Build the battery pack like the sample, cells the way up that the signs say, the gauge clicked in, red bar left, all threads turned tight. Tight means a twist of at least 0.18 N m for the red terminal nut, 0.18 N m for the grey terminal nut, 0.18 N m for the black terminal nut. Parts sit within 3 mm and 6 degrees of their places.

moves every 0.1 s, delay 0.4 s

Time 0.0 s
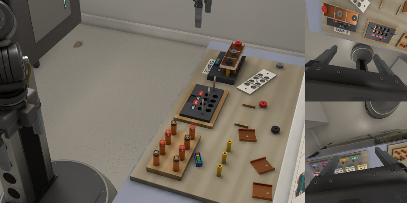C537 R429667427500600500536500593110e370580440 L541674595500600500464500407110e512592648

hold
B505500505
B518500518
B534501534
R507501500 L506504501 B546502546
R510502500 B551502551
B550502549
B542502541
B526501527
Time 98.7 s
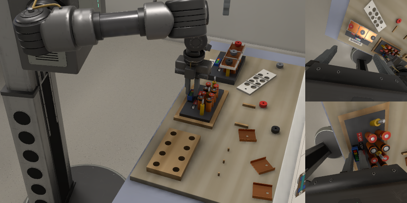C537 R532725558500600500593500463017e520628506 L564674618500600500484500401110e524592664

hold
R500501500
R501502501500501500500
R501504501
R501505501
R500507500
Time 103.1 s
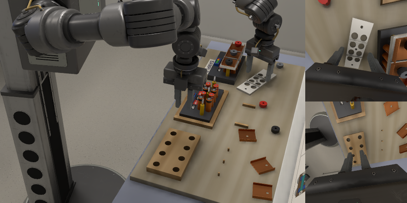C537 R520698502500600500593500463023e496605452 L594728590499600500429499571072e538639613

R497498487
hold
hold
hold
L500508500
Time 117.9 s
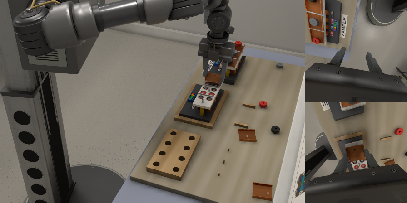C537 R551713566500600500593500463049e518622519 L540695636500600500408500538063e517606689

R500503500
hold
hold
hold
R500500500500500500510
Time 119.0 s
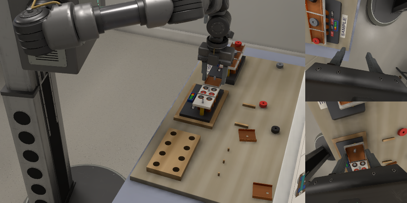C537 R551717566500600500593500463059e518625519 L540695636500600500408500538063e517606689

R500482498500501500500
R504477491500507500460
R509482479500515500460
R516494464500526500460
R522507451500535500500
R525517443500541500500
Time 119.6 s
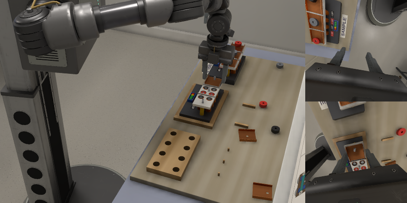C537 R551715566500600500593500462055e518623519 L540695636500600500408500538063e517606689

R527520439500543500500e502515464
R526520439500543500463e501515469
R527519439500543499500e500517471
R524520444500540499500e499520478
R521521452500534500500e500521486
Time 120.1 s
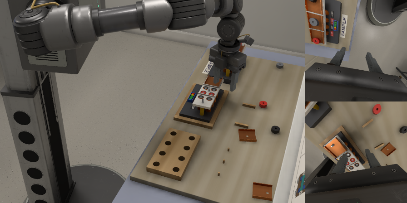C537 R559713548500600500567500426049e519624506 L540695636500600500408500538063e517606689

R515521466499524500500
R508519482499513499500
R503514495
R501507499500501499500
R500502500500500500500
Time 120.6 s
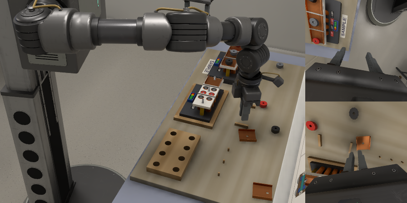C537 R570723520499600501505501400012e519633494 L540695636500600500408500538063e517605689

hold
hold
R499506500
R499513500
R499515500
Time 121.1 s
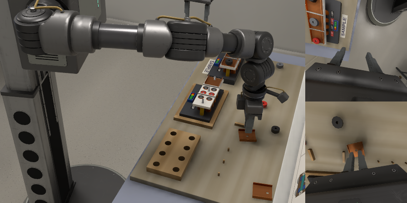C537 R573729515500600500492500400012e519638493 L540695636500600500408500538063e517605689

R500511500500500500519
R500507501
hold
R500501500
hold
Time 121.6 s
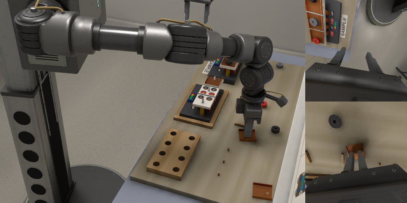C537 R572733515500600500493500400012e519641494 L540695636500600500408500538063e517606689

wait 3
R497488503500497500500
R493476508500492500500
R484464522500479500500
R474462535500466500500
R466464545500456500500
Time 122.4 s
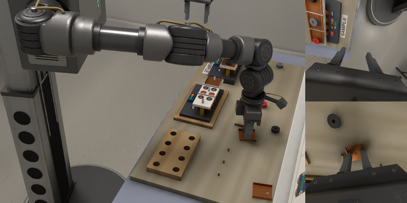C537 R572735516500600500493500400027e519642495 L540695636500600500408500538063e517606689

R463468550500451500500
R462471551500450500500
R463472550500451501500
R466478545500456501500
R472487537500464501500
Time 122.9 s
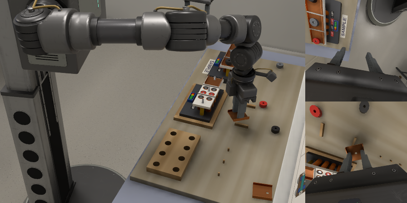C537 R564720528500600500532500405027e519628492 L540695636500600500408500538063e517606689

R482499523501477501500
R491507511501489501500
R497509503500496500500
R499507500500499500500
R500505500
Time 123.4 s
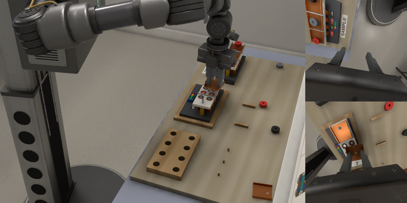C537 R547708550500600499589500454027e518616502 L540695636500600500408500538063e517606689

R500504500
hold
R500501500
hold
hold
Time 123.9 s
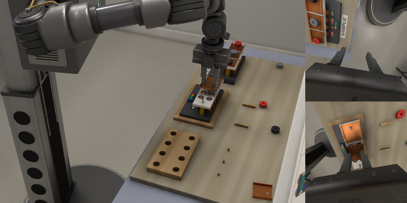C537 R545712553500600500593500463027e518617504 L540695636500600500408500538063e517605689

hold
R500500499
R500501498
R500503498
R500506500
R500508500
R500510500
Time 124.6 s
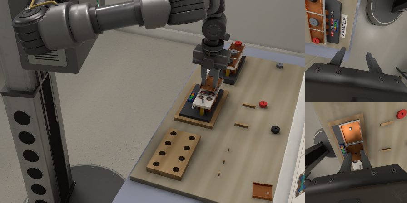C537 R545712553500600500593500463027e518618504 L540695636500600500408500538063e517605689

R500509500
R499507500
hold
hold
hold
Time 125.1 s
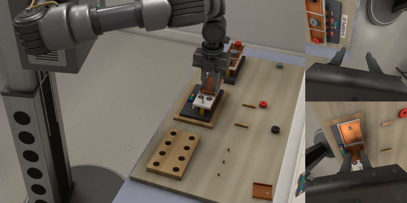C537 R545715553500600500593500463027e519620504 L540695636500600500408500538063e517605689

R500500500500500500492
hold
hold
R500500500500500500503
R500493500
R500483499
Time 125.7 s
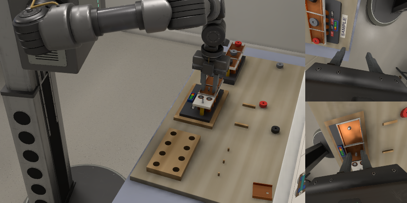C537 R545717553500600500593500463027e519621504 L540695636500600500408500538063e517606689

R502479492500504500540
R506487479500509500540
R512497462500516500528
R517505445500523500500
R520509434500527500500e494505454
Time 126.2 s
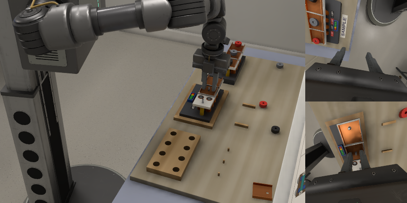C537 R545715553500600500593500463022e519619504 L540695636500600500408500538063e517606689

R521510429500529500500
R521510429500530500500
R521509430500530500500
R521510431500530500500
R521510430499530500500
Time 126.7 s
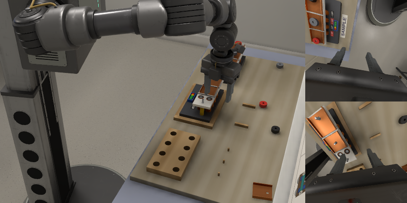C537 R551713533500600500579500438064e517619489 L540695636500600500408500538063e517606689

R521510430499530500500
R521510429499530499500
R521509431500529499500
R520510432500529499500
R518509440499525500500
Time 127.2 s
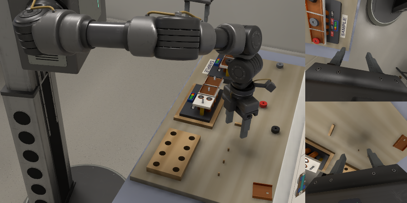C537 R561718499499600501539501408064e512625471 L540695636500600500408500538063e517606689

R515511451499520500500
R511513469499513500500
R506516485499507499500
R503514497
R500508500
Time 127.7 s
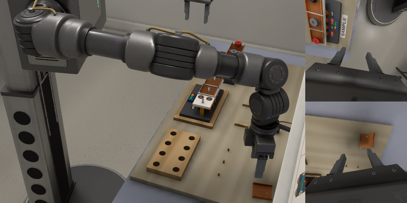C537 R570723466499600501491501400064e512634467 L540695636500600500408500538063e517606689

hold
hold
hold
R500507501
R500514501500499500500
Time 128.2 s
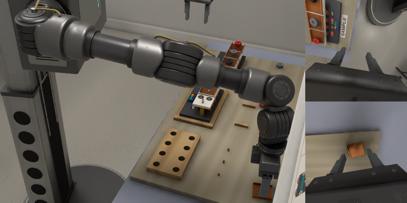C537 R573729457500600500478500402064e514642473 L540695636500600500408500538063e517606689

R500517501
R500512500500500500481
R500507500
R500503500500500500500
hold
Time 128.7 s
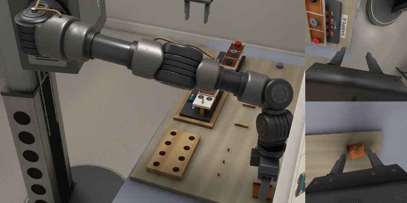C537 R573732457500600500479500402064e514644474 L540695636500600500408500538063e517606689

hold
hold
R500501500500500500494
hold
hold
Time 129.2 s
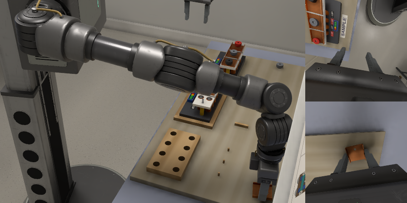C537 R573735458500600500479500402049e515647475 L540695636500600500408500538063e517606689

R497491506500504500500
R494482514500509500500
R487475531500519500500
R480476547500528500500e487474470
R476476558500534500500e490474477
R475479562501537500500e494472489
R474481563501538500500e499474501
R473483562501538501500e503477510
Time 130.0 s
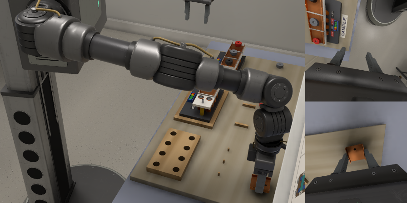C537 R571730463500600500467499405049e512641469 L540695636500600500408500538063e517606689

R473482562501538501500e505479515
R473483562500538501500e507478522
R473482562500538501500e508480526
R473483563500538501500e509481531
R474482562500538501500e508481533
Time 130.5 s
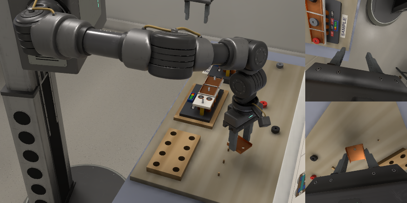C537 R560719492501600500420500440049e510629464 L540695636500600500408500538063e517606689

R475483560500536500500e508481539
R477489552500532500500e507489534
R481496542501526500500e506498528
R489505526501517501500
R495510512501509501500
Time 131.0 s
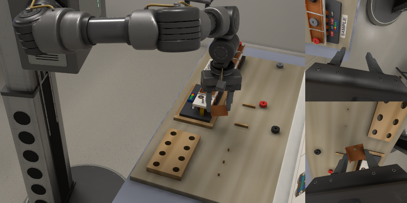C537 R547711522500600500400500500049e514619477 L540695636500600500408500538063e517605689

R499509503
R500506500
R500505500
R499504500
R499503500
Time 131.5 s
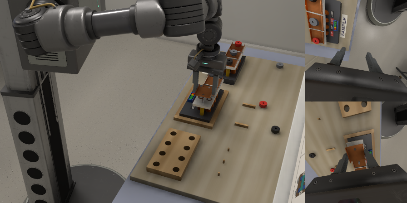C537 R540710540499600500407500536049e516618489 L540695636500600500408500538063e517606689

hold
hold
hold
R501500500
R501501500
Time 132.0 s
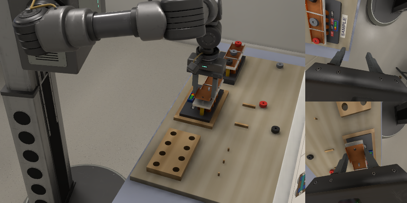C537 R540712540500600500407499537049e517620489 L540695636500600500408500538063e517606689

R500504500
R500506499
R500508499
R500509499
R499509500
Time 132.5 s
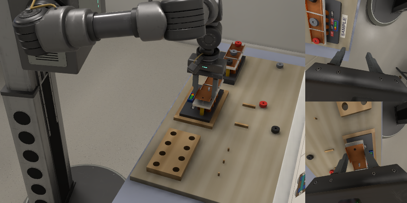C537 R540713540499600500407499537049e517620489 L540695636500600500408500538063e517606689

R499507500
hold
hold
hold
R500500499500500500510
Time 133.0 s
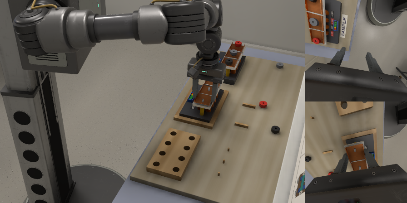C537 R540717540499600500407499537049e517623489 L540695636500600500408500538063e517606689

R500500499500500500506
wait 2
R500492500
R499480500
R496469490
R489466473e487467474
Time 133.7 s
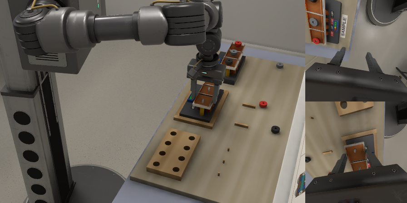C537 R540717540500600500407499537058e518624489 L540695636500600500408500538063e517606689

R482471454e480465458
R477479439e474473445
R473486431e469484438
R473489429e464490436
R472489429e458492436
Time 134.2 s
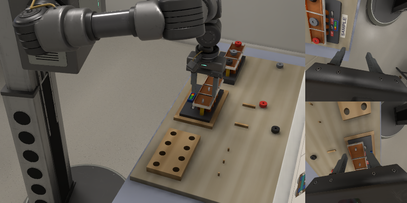C537 R538708536500600500407500537055e515616484 L540695637500600500408500538063e517606689

R472489429
R473489434
R476491440
R481493452
R487495466
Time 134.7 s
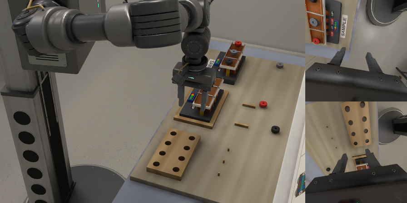C537 R526700504500600501407500537055e499607454 L540695636500600500408500538063e517606689

R493497480
hold
hold
R500500500
hold
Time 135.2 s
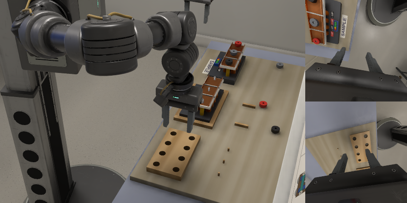C537 R515696478500600501407500537055e478608433 L540695636500600500408500538063e517606689

B500500499
B500500492
B500500479
L500500499 B500500462
R499500498500501500500 B500500448
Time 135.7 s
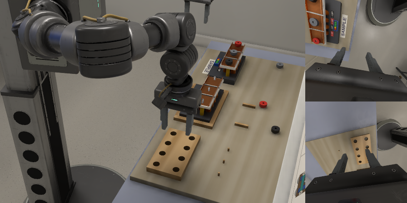C537 R514695476500600500407500537055e476608432 L540695636500600500408500538063e517606689

Re499496501 L500499497 B500500438
R498500498 B500500431
L500499499 B501500427
B501500427
B501500431
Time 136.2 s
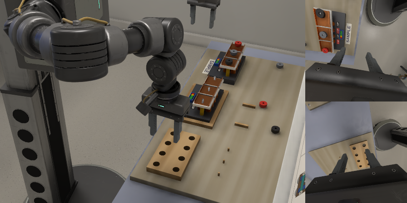C537 R504695467499600500411499546055e462608427 L546696624500600500412500547063e528606678

B500500437
B501500447
B501500460
L500501502 B501500475
R502500501 L501501503
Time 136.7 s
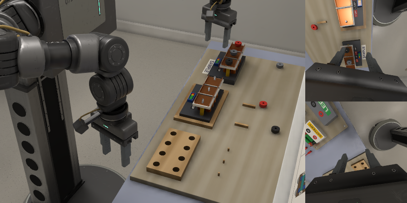C537 R473695448500600500427499568055e422607421 L555695589500600500427500568063e552605646

R502500502
hold
R501499501
hold
hold
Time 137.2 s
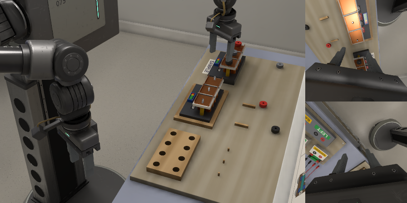C537 R456695442500600500436500577055e403607422 L555695571500600501436500577063e560606628

hold
R500500500
hold
hold
L501501498500499500476
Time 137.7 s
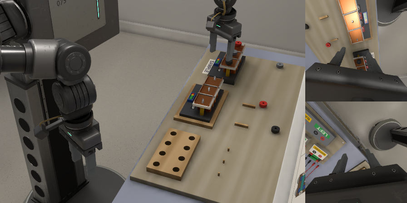C537 R457695442500600500436499577055e404607422 L555695572500600500436500577063e560606629

L507505490500496500500
L515511480500492500500
L525518467500487500500
L533524457500483500500
L538528450500480500500e506518446
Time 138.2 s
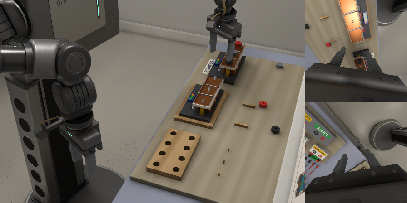C537 R457695442500600500436500577055e404607422 L556695572500600500436500577063e560606629

L539528448500479499500
L539528449500479499500
L539528449499479499500
L539529449499479499500
L538528449500479499500
